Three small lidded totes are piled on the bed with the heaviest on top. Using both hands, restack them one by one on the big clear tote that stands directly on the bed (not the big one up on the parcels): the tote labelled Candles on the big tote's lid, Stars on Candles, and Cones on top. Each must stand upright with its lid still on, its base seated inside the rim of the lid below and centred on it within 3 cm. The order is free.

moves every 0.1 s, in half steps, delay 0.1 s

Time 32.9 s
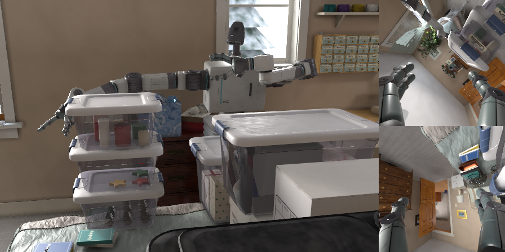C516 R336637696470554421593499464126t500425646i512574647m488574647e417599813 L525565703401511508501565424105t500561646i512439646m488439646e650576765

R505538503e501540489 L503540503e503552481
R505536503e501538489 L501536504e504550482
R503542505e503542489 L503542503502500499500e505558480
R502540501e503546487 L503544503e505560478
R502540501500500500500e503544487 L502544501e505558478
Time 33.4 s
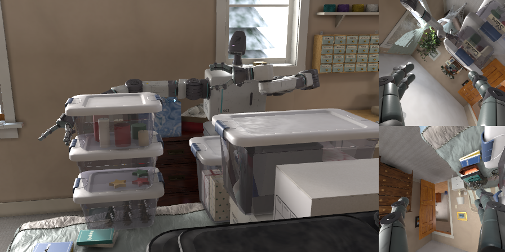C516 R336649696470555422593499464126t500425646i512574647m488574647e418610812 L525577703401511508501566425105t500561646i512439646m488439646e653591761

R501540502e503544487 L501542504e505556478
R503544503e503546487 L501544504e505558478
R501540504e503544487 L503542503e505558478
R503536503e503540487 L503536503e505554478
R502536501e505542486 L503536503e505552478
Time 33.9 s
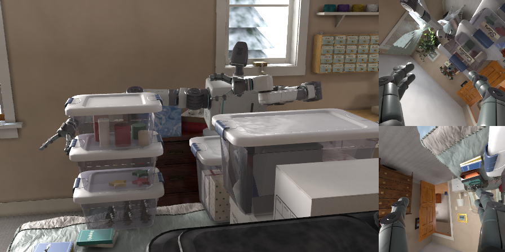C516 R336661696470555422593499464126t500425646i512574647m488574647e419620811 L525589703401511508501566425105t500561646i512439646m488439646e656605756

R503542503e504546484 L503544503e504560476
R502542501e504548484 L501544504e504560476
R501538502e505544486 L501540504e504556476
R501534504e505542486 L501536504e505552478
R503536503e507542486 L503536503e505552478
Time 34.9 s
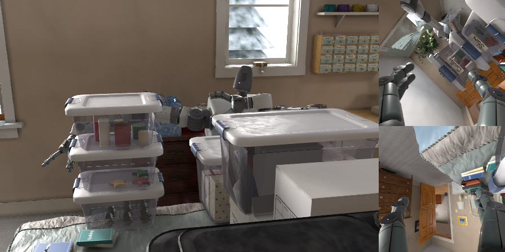C516 R336681696470555422593499464126t500425646i512574647m488574647e422637809 L525609703401511508501566425105t500561646i512439646m488439646e661629747

R501520504498500501500e508536483 L502520508e498544478
R501508502e505522488 L502508506e498528486
R502500506e501508489 L503498510498500501500e496514493
Re500502492 L501494510
R502498506
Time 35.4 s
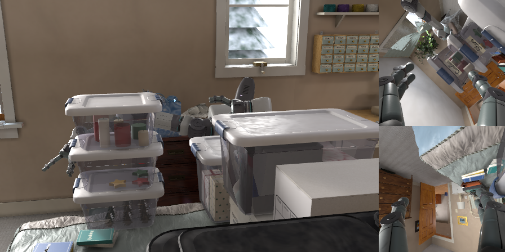C516 R336685697470554421593499464126t500425646i512574647m488574647e424643808 L524613705401511508501565424105t500561646i512439646m488439646e662637743

hold
hold
R507502471498496501500 L504498499
R512504443499492502500 L502496501502500501500
R521512414497490505500 L502494499503500503500
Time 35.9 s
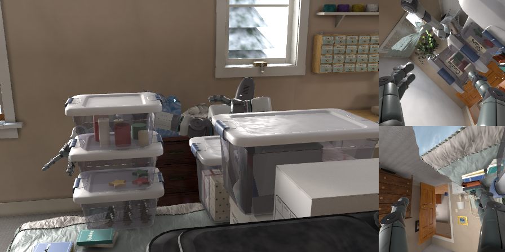C516 R337686693471553420594499466126t500425646i512574647m488574647e423645803 L524613705401511508501565424105t500561646i512439646m488439646e662637743

R522514403496490507500 L503494497503500505500
R524514394493486506500 L504490499503500505500
R523514399493486504500 L504490499505498505500
R522516403490486501500 L502490499505498505500
R522516418490486501500 L502492499505498505500
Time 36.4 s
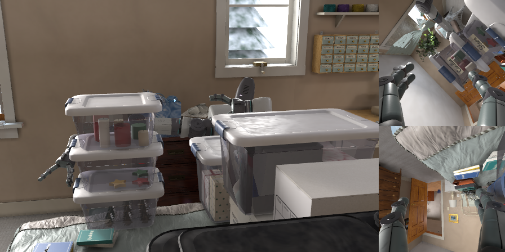C516 R342690668479549415597501476126t500425646i512574647m488574647e423657783 L525611704400507507499568427105t500561646i512439646m488439646e662639742

R522512443492488500500 L502490499505498505500
R521506470494494502500 L504488499505498505500
R520498491 L504486501505498505500
R521496503498498501500 L502488501505498505500
R524498504500494500500 L502490501
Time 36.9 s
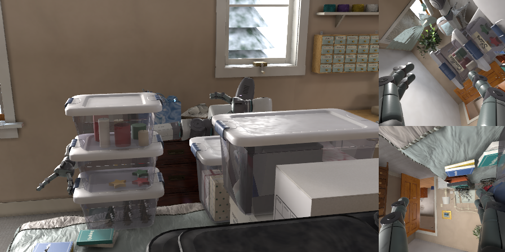C516 R347692657484544412598500483126t500425646i512572647m488574647e424663777 L525609703400503506498571430105t500561646i512439646m488439646e662640742

R533498500500488500500i500504498 L502490501505498503500
R543500497500482500500i500508497 L503488503505498505500
R554500494500478500500i500511495 L503488503505498505500
R564498494500474500500i500513494m500506498 L503486503507498504500
R578498490500470500500i500515494m500508497 L505484503510496506500
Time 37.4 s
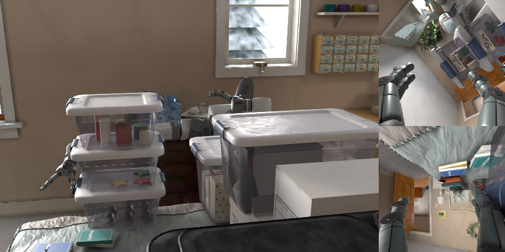C516 R353692656495544410600500494124t500425646i512565650m488567649e424662777 L524606703400499504497574433105t500561646i512439646m488439646e662640742

R585500494500470500500i500518493m500511496 L503482505510496508500
R588500498500470500500i500519492m500511495 L500480506512496507500
R587498502500474500500i500518491m500512494 L498478507512496505500
R579498502500478500500i500519491m500513494 L499480504510496506500
R569498503500482500500i500520491m500514494 L501484504508496506500
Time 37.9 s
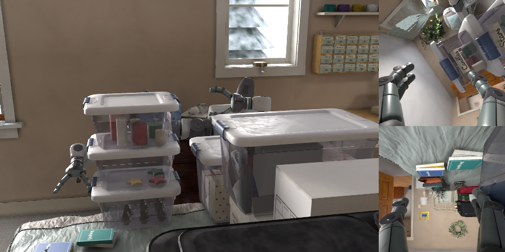C516 R371692655515544411599500517126t500425646i512568648m488568648e423658782 L524602703400494500495580441105t500561646i512439646m488439646e663640742

R554498502500486500500i500519491m500514494 L501488504507498504500
R525498502i500519491m500514494 L497490503509496504500
R494496500i500519491m500514494 L494492500511494503500
R475482500496498499500 L484492496519492503500
R472462503489502499500 L480490493526490506500
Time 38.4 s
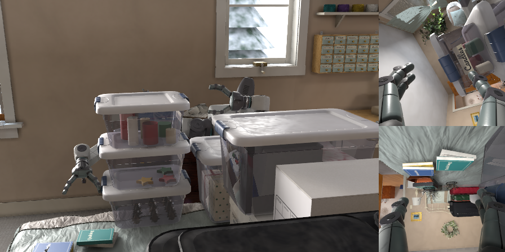C516 R376692654521543412597501523126t500425645i512581644m488580644e423659780 L523600703401490496494585448105t500561646i512439646m488439646e662640742

R479430507481508499500i500505497m500496502 L476490494527488507500
R490404511475512498500i500491504m500491504 L478490493525488508500
R502390514475514500500i500486507m500491504e492474541 L482490494522490507500
R506390515477514500500i500488506 L484492496522492505500
R510390514481512499500 L487494497519492503500
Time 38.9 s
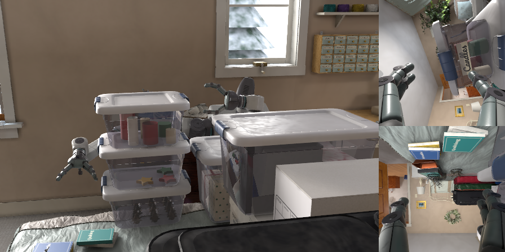C516 R372672655513527405599503515126t500425645i512579644m488576646e422653790 L517598700402487484493594468105t500561646i512439646m488439646e658637742

R511394512483510498500 L486500495518492504500
R513390509483510498500i500498501 L486496495517492502500
R511394512483510498500 L487492497515492502500
R509404512485508498500 L490490501513494503500
R507424511489506499500 L492496502511496501500
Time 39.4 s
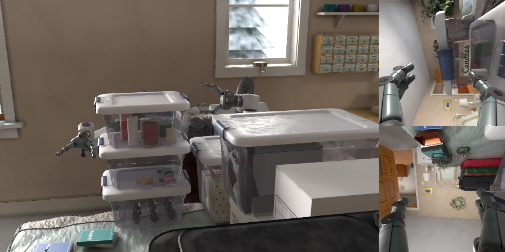C516 R374645658504513401600503505126t500425646i512574647m488575646e422648797 L512597698404488476492598482105t500561646i512439646m488439646e655634742

R505454505494502500500 L496496499
L500496500502498501500
hold
hold
hold
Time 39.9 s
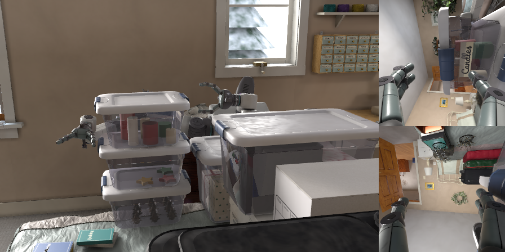C516 R374638658503509400600503503126t500425646i512574647m488575646e422647798 L511597698404488474491599486105t500561646i512439646m488439646e654633742

hold
R503494503
R505492505 L501496504
hold
hold
L503496503
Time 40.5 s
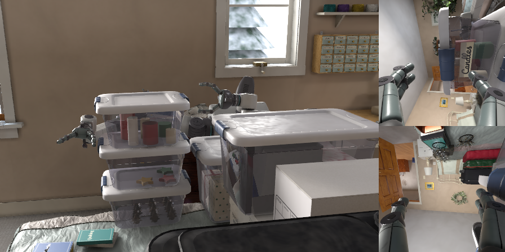C516 R375637659503509400600503503126t500425646i512574647m488575646e422647798 L511597698404488474491599486105t500561646i512439646m488439646e654633742

hold
R503492503 L501496504t500498500i500503500m500503500
R507470502 L493496506504498499500t500492500i500508500m500508500
R512442499499500498500 L485496506508494498500t500488500i500512500m500512500
R515420494497498497500 L475496507510490499500i500512500m500513500
R518412489495494497500 L467498507510486499500t500494500i500512500m500512500
R519422485491488498500 L462500504510486499500t500496500i500512500m500512500
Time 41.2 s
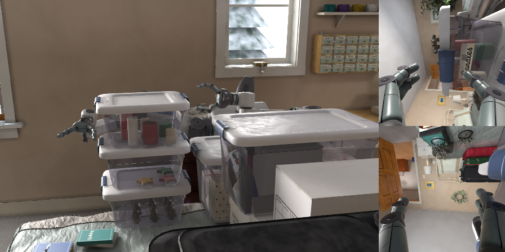C516 R376628658504509400600501504126t500425646i512574647m488575646e423644796 L508597698405490470492599490084t500551646i512450646m488450646e652629743

R520438482489486497500 L463496499510488499500t500495500i500512500m500512500
R524460481489488497500 L463496491508490500500t500493500i500512500m500512500
R530472482491492498500 L460496488t500492500i500512500m500512500
R536482488 L461498483502496499500t500491500i500512500m500512500
R536488495 L464498480t500489500i500512500m500512500
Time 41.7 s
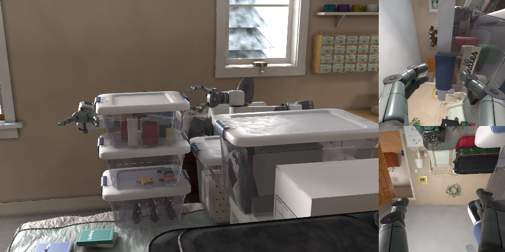C516 R382615652513501401599500513126t500425646i512574647m488575646e423644787 L498597696408493461494600497058t500543646i512468647m488468647e642624743

R532488502 L471496483t500488500i500512500m500512500
R522490505 L479498489t500488500i500499500m500499500
R513494503 L488500493t500487500
R507498502 Li500500499m500501499
Rm500501500 Lt500493497i500512497m500512497
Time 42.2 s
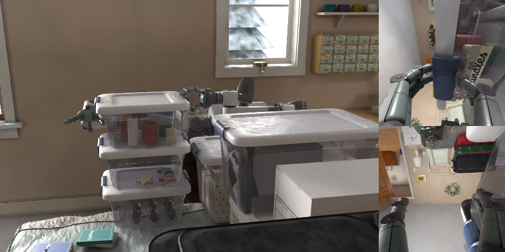C516 R388613651513500401599500513126t500425646i512574647m488573647e423644789 L491597692408493460494600497033t500523646i512473647m488474647e633624743

L503496503t500486493i500521494m500521494
L499496502t500478488i500526491m500526491
L494500502i500523492m500523492
L492500502t500478490i500523492m500523492
R503496503m500502499 L490500501
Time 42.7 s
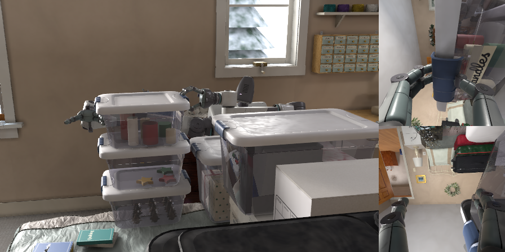C516 R388613651514500401599500514126t500425646i512574647m488573647e423643789 L490597692409492460493600497025t500521644i512478646m488478646e633625742

R503490503 L490496501
R503482503m500504498 L490492503
R503474503m500505498 L493486504
R506460507m500506497 L497476505
R508442514m500508497 L502460508t500478491i500519494m500519494
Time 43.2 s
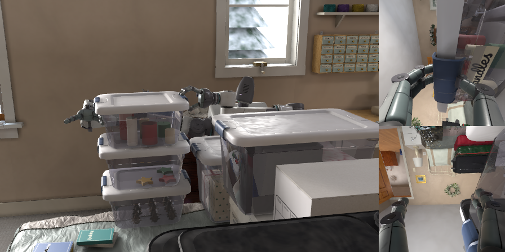C516 R387612650514501401599501514126t500425646i512573647m488570648e424642787 L488596691409491460492600497024t500522644i512481645m488481645e631625742

R510426524i500502499 L507444513
R512424546497504497500m500510496 L514440523501504498500
R515432564498508494500i500501499m500510496 L516446531501508498500
R514438579498508494500m500510496 L518454537503510495500
R515444581498508494500m500511495 L518458539503510495500
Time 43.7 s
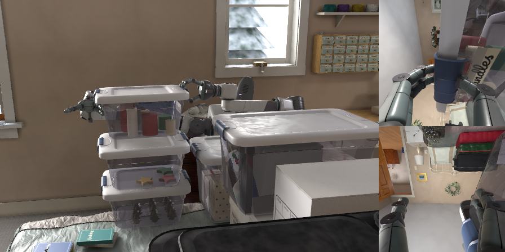C516 R388600657510501400599503510126t500425646i512573647m488570648e425636795 L490585695407491464491600496024t500523644i512482645m488481645e633616747

R513452573498506494500i500501500m500512495 L515462535503508497500
R511460559498506494500m500513494 L512472530503506497500
R510470537i500501500m500514494 L507482519
hold
Rm500514493
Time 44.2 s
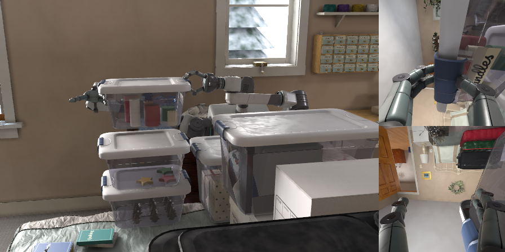C516 R389594670504500400600503505126t500425646i512574647m488571648e426633806 L494578701406491468491600497024t500522644i512482645m488481645e636612750

Rm500514493
R505480513m500515493
R506468517 L499482511501500496500
R505454519m500516492e499472498 L498468515e483458523
R507436521496498493500e495456503 L496452518501500496500e480444528
